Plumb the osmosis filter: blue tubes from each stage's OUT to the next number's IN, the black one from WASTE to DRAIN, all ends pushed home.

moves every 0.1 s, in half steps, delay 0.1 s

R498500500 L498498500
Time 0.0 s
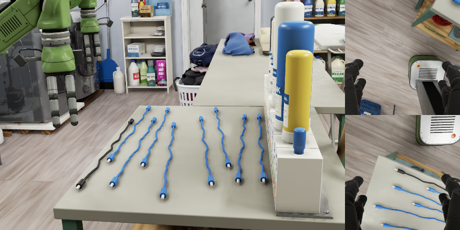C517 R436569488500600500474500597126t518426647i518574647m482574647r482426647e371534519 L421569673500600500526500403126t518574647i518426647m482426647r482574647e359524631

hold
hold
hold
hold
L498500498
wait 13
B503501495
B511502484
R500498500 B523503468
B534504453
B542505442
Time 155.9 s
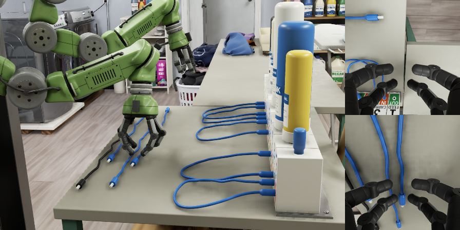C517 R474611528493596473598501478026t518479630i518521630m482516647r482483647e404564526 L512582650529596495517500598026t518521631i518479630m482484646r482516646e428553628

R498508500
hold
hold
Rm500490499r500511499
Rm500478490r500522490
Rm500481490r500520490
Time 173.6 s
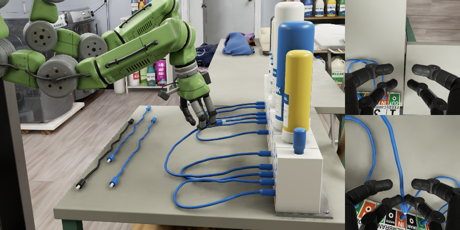C517 R518594528526596509468500595026t518479630i518521630m482510645r482492644e427555522 L512582650529596495517500598026t518521631i518479630m482484646r482516646e428554628

R549516465500558500500
R549526471500554498500
R544542479500546498500
R537552490500534498500
R530542495500520498500
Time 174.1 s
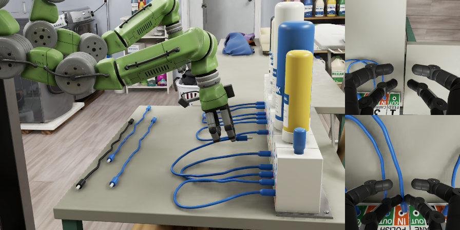C517 R532602520526596495517500599026t518479630i518521630m482510645r482492644e438554522 L512582650529596495517500598026t518521631i518479630m482484646r482516646e428554628

R524524496500510498500
R514508497
hold
hold
hold
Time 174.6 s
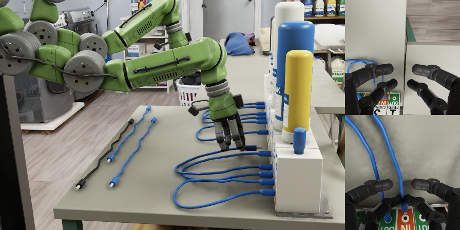C517 R537607520527596493523500597026t518479630i518521630m482510645r482492644e443553522 L512582650529596495517500598026t518521631i518479630m482484646r482516646e428554628

hold
R502496498500502502500
R508494497500502504500
R514490497501500506500
R514488495501500506500
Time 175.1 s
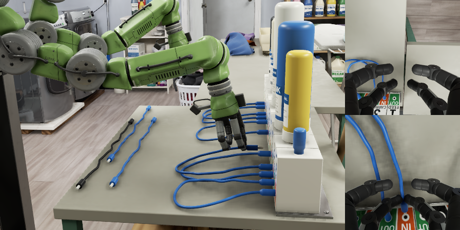C517 R538606519525597493524501597026t518479630i518521630m482510645r482492644e445552522 L512582650529596495517500598026t518521631i518479630m482484646r482516646e428554628

R512492495
R508500497
R506502499
R506500497
R508500497
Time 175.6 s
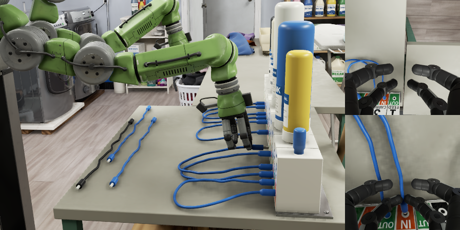C517 R541606519522597493524501597026t518479630i518521630m482510645r482492644e450548522 L512582650529596495517500598026t518521631i518479630m482484646r482516646e428554628

R510498497
hold
hold
hold
hold
R508496497
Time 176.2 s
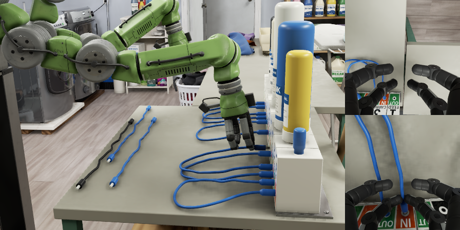C517 R543606518522597493524501597026t518479630i518521630m482510645r482492644e451546522 L512582650529596495517500598026t518521631i518479630m482484646r482516646e428554628

R516496496
R523494494
R527496493
R531492491
R533488491500500496500
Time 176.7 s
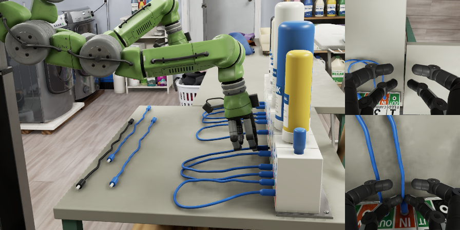C517 R545606518521598494524501597026t518479630i518521630m482510645r482492644e455543521 L511582650529595495517500598026t518521631i518479630m482484646r482516646e428554628

hold
hold
R514496495
R506498495
R498498498
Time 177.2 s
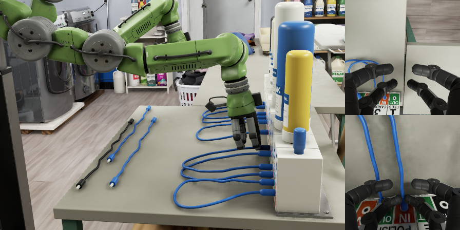C517 R547605518521597494525501597026t518479630i518521630m482510645r482492644e457541521 L511582650529595495517500598026t518521631i518479630m482484646r482516646e428554628

R494498499
R494498499
hold
hold
hold
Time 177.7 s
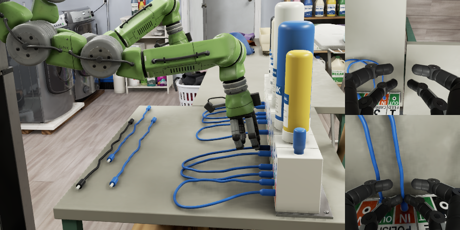C517 R546605518523597494524501597026t518479630i518521630m482510645r482492644e454544521 L512582650529596495517500598026t518521631i518479630m482484646r482516646e428554628

hold
hold
hold
R494498499
hold
hold
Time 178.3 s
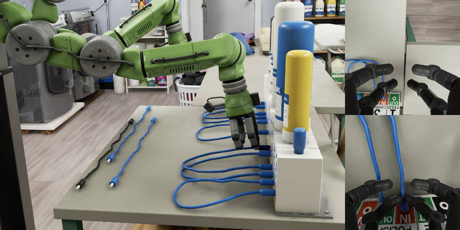C517 R546605518523597494524501597026t518479630i518521630m482510645r482493644e454544521 L512582650529596495517500598026t518521631i518479630m482484646r482516646e428554628

hold
Rm500511500r500486501
Rm500514499r500484501
Rm500513498r500485500
Rm500506500r500492501
Rm500498502r500501502
Rm500495502r500504502
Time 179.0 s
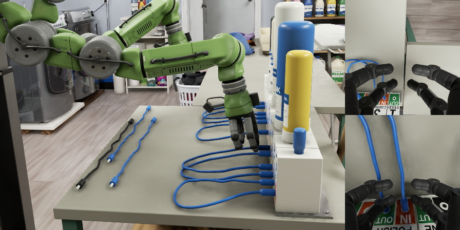C517 R545605518522597494524501597026t518479630i518521630m482522644r482479644e454544521 L512582650529596495517500598026t518521631i518479630m482484646r482516646e428554628

Rm500495502
R498498500
hold
hold
hold
R492486501500504500500
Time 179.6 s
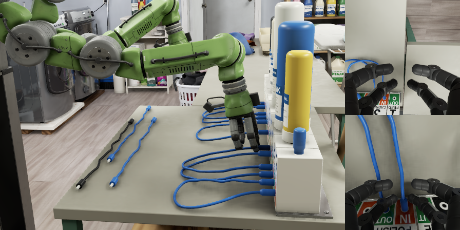C517 R546605518522597494524501597026t518479630i518521630m482517647r482483646e454544521 L512582650529596495517500598026t518521631i518479630m482484646r482516646e428554628

R482472504500512500500
R460454504500526500500
R436446503500538500500
R411462493500548498500
R392486483500554500500
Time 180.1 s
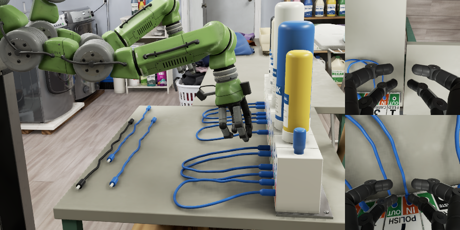C517 R538597519522597490541500591026t518479630i518521630m482517647r482483646e448547523 L512582650529596495517500598026t518521631i518479630m482484646r482516646e428554628

R385500476500556500500
R387504473498556500500
R387506473498556502500
R387506473498556502500
R387506471498556502500
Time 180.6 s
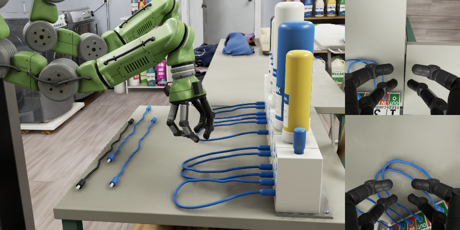C517 R508595513516597480580499560026t518479630i518521630m482517647r482483646e425558522 L512582650529596495517500598026t518521631i518479630m482484646r482516646e428554628

R387506471498556502500
R388506469498556502500
R390506467498556502500
R396506468498552502500
R407506471498548504500
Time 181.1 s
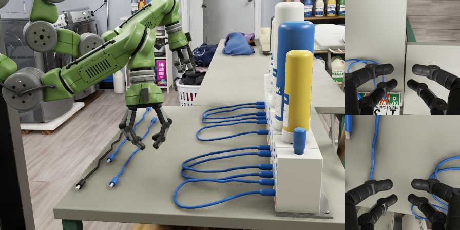C517 R478596505504596474599499512026t518479630i518521630m482517647r482483646e403563521 L512582650529596495517500598026t518521631i518479630m482484646r482516646e428554628

R430504479498536504500
R456504486498522502500
R479502492
R492502497500504502500
hold
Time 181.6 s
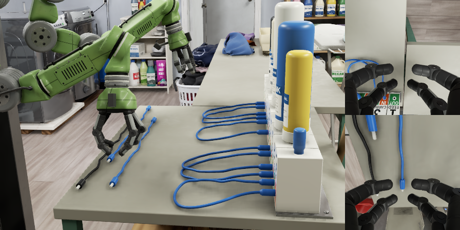C517 R463597500496596473599500485026t518479630i518521630m482517647r482483646e392562521 L512582650529596495517500598026t518521631i518479630m482484646r482516646e428554628

hold
R498508500
R498522500
R500542498500502500500
R500556498
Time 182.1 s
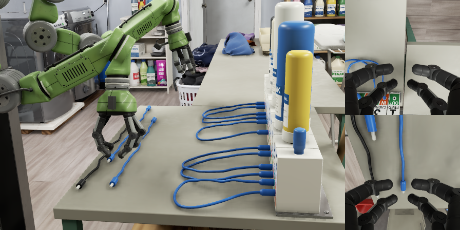C517 R462600500495596473599501484026t518479630i518521630m482517647r482483646e392564521 L512582650529596495517500598026t518521631i518479630m482484646r482516646e428554628

R500552500
R498540500
R498528500
R498520500
hold
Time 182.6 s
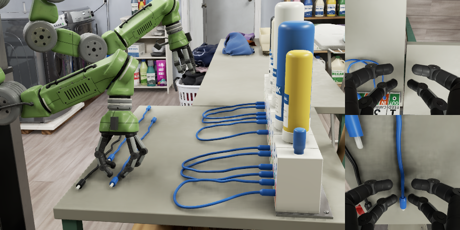C517 R463612500495596473599501483026t518479630i518521630m482517647r482483646e392571521 L512582650529596495517500598026t518521631i518479630m482484646r482516646e428554628

hold
hold
R496504498m500501501
R496506498
Rm500502502r500501501
Rm500503502
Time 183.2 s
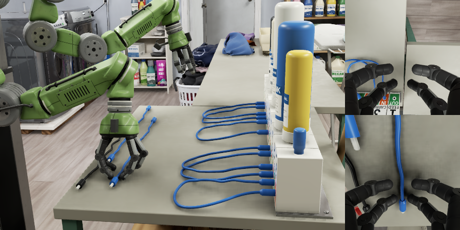C517 R463613500495596473599500483026t518479631i518521630m482516646r482483646e391572521 L512582650529596495517500598026t518521631i518479630m482484646r482516646e428554628

Rr500502502
Rm500504502
Rm500492500r500509500
Rm500479490r500525488
R498508498r500524488
Rm500490494r500513493
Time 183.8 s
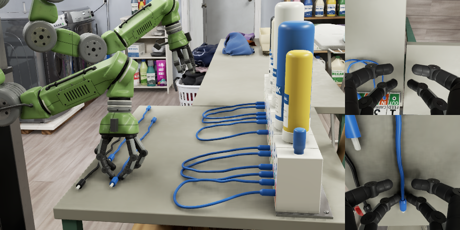C517 R463613500495596472599500483026t518479630i518521630m482510646r482492646e391572521 L512582650529596495517500598026t518521631i518479630m482484646r482516646e428554628

Rm500492496r500512494
Rm500494497r500511495
Rm500495498r500509495
hold
hold
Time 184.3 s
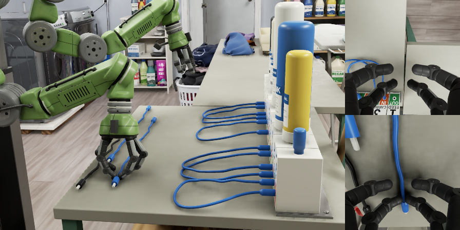C517 R463613500495596473599500483027t518478630i518521630m482511644r482493644e391572521 L512582650529596495517500598026t518521631i518479630m482484646r482516646e428554628

hold
hold
R498488500500498500500r500511494
R498470500500496500500r500514492
R502444500500488500500m500494498
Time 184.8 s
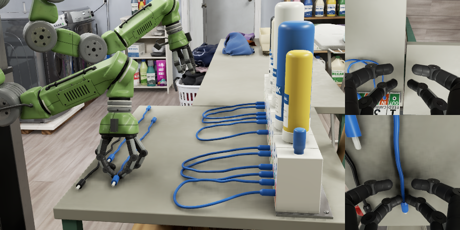C517 R463612500495596473599500484026t518479630i518521630m482511644r482492644e391572521 L512582650529596495517500598026t518521631i518479630m482484646r482516646e428554628

R512426501500480500500
R524442504500476500500m500492497
R518476502500484500500m500489496e514476499 Le500502500
Rm500487494
Rm500486493
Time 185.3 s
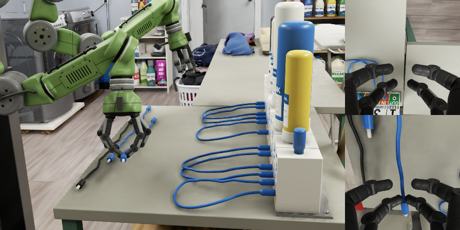C517 R467600500499596472600501499026t518479630i518521630m482511644r482493644e394565521 L512582650529596495517500598026t518521631i518479630m482484646r482516646e428554628

Rm500485493
Rm500484492
hold
Rm500483492
R516494500500488500500
R540484502500472500500m500483491
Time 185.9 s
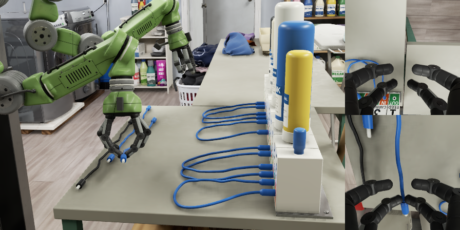C517 R467600500500596472600500500026t518479630i518521630m482510644r482492644e394564521 L512582650529596495517500598026t518521631i518479630m482484646r482516646e428554628

R563486504500458500500m500483491
R579496506502448498500
R587502505502444498500m500482491
R589504503500444498500
R589504501500444498500
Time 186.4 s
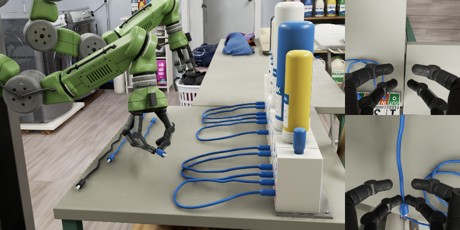C517 R487598502511596475591501542026t518479630i518521630m482510644r482492643e406564520 L512582650529596495517500598026t518521631i518479630m482484646r482516646e428554628

R589502501500444498500
R590502499500444498500
R590504499502442498500
R590506497502442498500
R590510495502444498500
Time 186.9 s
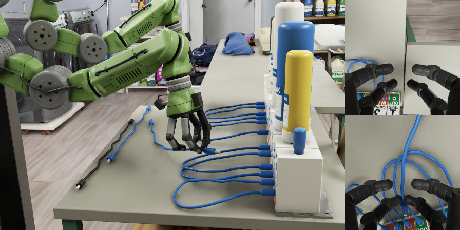C517 R512600502521596484557501582026t518479630i518521630m482510644r482492643e423561518 L512582650529596495517500598026t518521631i518479630m482484646r482516646e428554628

R582520492500452498500
R567530489500460496500r500515493
R549528489502474496500
R533516489502486498500
R517506492
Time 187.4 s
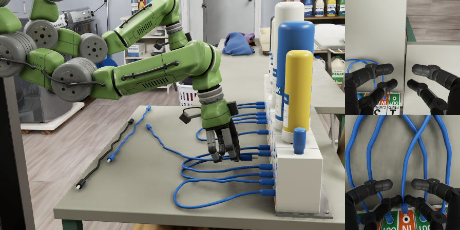C517 R531606500526596493525500597026t518479630i518521630m482510644r482492643e438556514 L512582650529596495517500598026t518521631i518479630m482484646r482516646e428554628

hold
hold
R502496498500500500500e512506499
R508494497500500502500e522498496
R514492497501500506500e526482495
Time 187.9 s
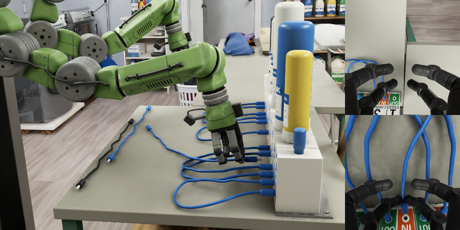C517 R534607499526596494524500597026t518479630i518521630m482510644r482492643e441556514 L512582650529596495517500598026t518521631i518479630m482484646r482516646e428554628

R516490494501500506500e530472495
R512496497
R508498497
R506502497
R508502497
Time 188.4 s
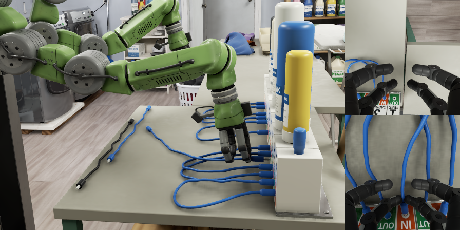C517 R537606499523597494524500597026t518479630i518521630m482510644r482492643e446552513 L512582650529596495517500598026t518521631i518479630m482484646r482516646e428555628

R510500497
R508498497
R504498500
hold
hold
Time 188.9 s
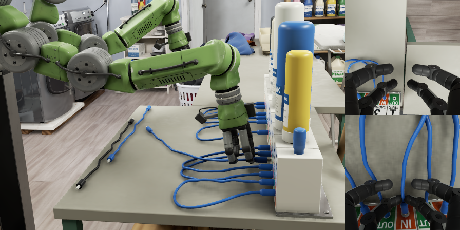C517 R539606498522597494524500597026t518479630i518521630m482510644r482492643e449550512 L512582650529596495517500598026t518521631i518479630m482484646r482516646e428555628

hold
R508498497
R516496494
R523496494r500516492
R528496495r500517491
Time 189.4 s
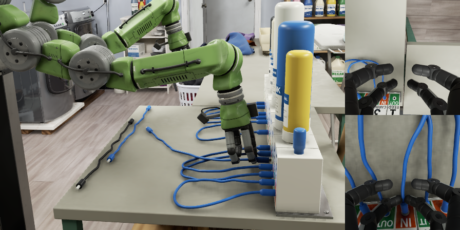C517 R541606498522597494524500597026t518479630i518521630m482510644r482492643e450549512 L512582650529596495517500598026t518521631i518479630m482484646r482516646e428555628

R532492495500498498500r500518490
R529492493r500519489
R525492491m500482491r500520489
hold
R518494494
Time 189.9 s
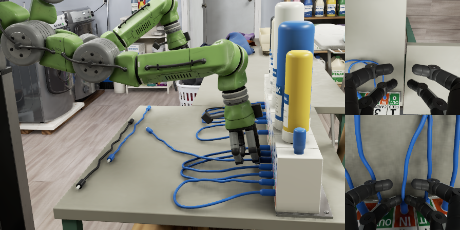C517 R543606498521598495523500597026t518479630i518521630m482510643r482491643e454545511 L511582650529595495517500598026t518521631i518479630m482484646r482516646e429555628

R510494495
R504494496
R498494498
hold
Rr500521488
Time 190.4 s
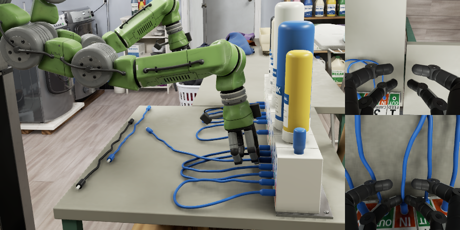C517 R542606498522597495523500597026t518479630i518521630m482510643r482492643e452547512 L512582650529596495517500598026t518521631i518479630m482484646r482516646e429555628

R502494498
Rr500521487
Rm500502498r500501497
Rm500513499r500486499
Rm500512497r500488497
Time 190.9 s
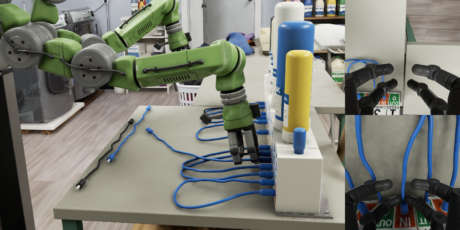C517 R542606498522597495523500597026t518479630i518521630m482511642r482491642e452548512 L512582650529596495517500598026t518521631i518479630m482484646r482516646e429555628

Rm500512500r500489501
Rm500501503r500498504
Rm500496504r500503504
Rm500494504r500504504
hold
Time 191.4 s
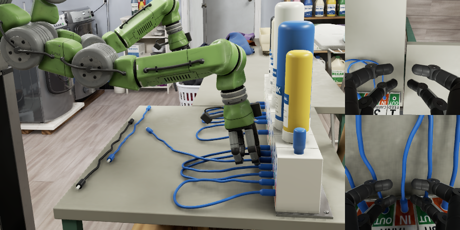C517 R543606498523597495523500597027t518478630i518521630m482520645r482482645e452547512 L512582650529596495517500598026t518521631i518479630m482484646r482516646e428555628

hold
hold
R492486501500496500500
R482470502500488500500
R467450509500476500500
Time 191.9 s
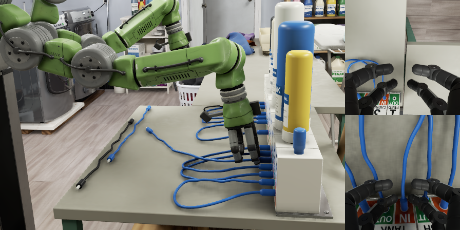C517 R542604498523597495521500598026t518479630i518521630m482517646r482483646e451548512 L512582650529596495517500598026t518521631i518479630m482484646r482516646e428555628

R452442519500462500500
R443458536500452500500
R439482550502444500500
R440498558502440500500
R442502560500440500500
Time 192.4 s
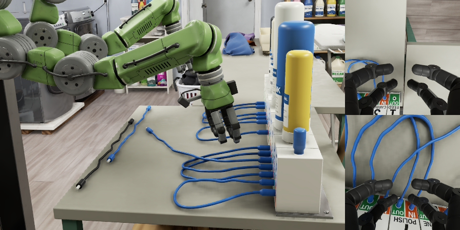C517 R528594507524597505480500598026t518479630i518521630m482517646r482483646e440552514 L512582650529596495517500598026t518521631i518479630m482484646r482516646e428555628

R442504562500442500500
R442504562502442500500
R442504562502440502500
R444502562502440502500
R446502564502440500500
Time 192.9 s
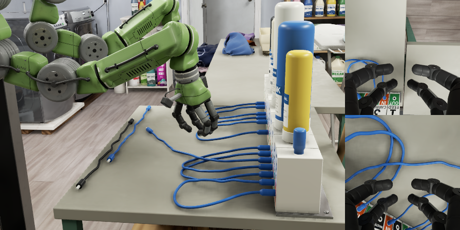C517 R513595524518597517432500573026t518479630i518521630m482517646r482483646e428557518 L512582650529596495517500598026t518521631i518479630m482484646r482516646e429555628

R446504564502440500500
R446504566502442500500
R448502566502442500500
R448502566502442502500
R449502568502442502500
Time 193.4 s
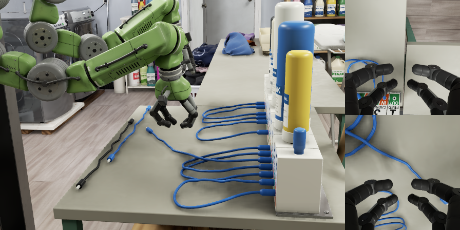C517 R499596542507597525403501526026t518479630i518521630m482517646r482483646e420557522 L512582650529596495517500598026t518521631i518479630m482484646r482516646e429555628

R449502570502442500500
R451502567502442500500
R454502563502446502500
R458502557502452502500
R468502541502466500500
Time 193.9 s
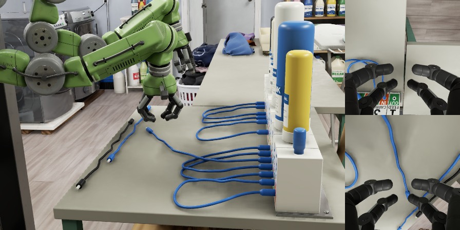C517 R485597560493596526403500474026t518479630i518521630m482517646r482483646e417555527 L512582650529596495517500598026t518521631i518479630m482484646r482516646e429555628

R481500526502480500500
R491498511502490500500
hold
Re500488500 Le502502500
hold
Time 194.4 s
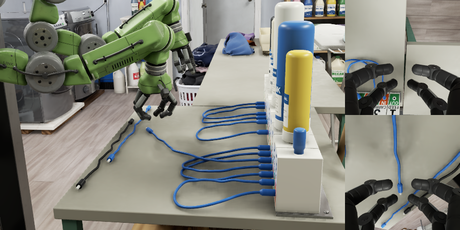C517 R482597565489596526408500460026t518479630i518521630m482517646r482483646e416554529 L512582650529596495517500598026t518521631i518479630m482484646r482516646e429555628

hold
R498510502500498500500
R503520508500496500500
R505540512500494500500
R507554513500494500500
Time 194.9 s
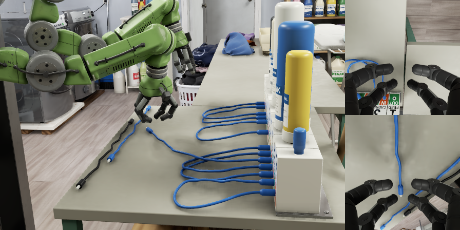C517 R483601567488596525409500459026t518479630i518521630m482517646r482483646e416553529 L512582650529596495517500598026t518521631i518479630m482484646r482516646e429555628

R503552510500496500500
R498542504500498498500
R498530498
R498520498
R498508498
